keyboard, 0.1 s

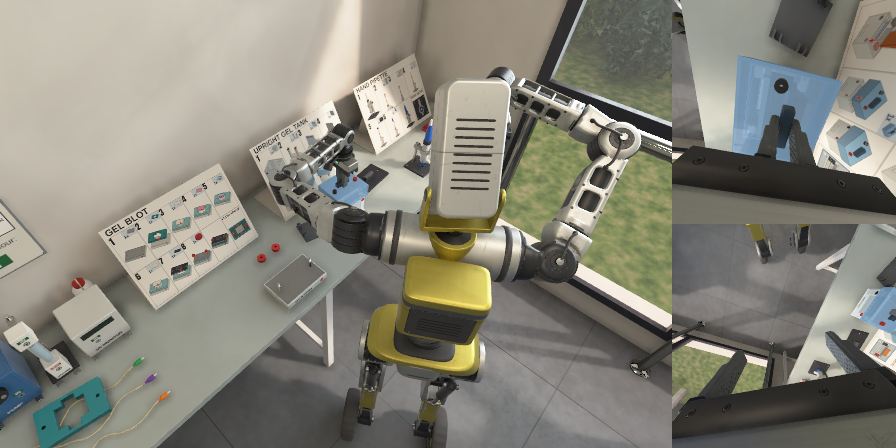R 391 728 906, 0 100 0, -98 0 21, 110. L 21 1016 1093, 0 100 1, -67 0 75, 15. Base. Camera 1163, 0 75 66, 100 0 0

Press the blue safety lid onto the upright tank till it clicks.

L> z25
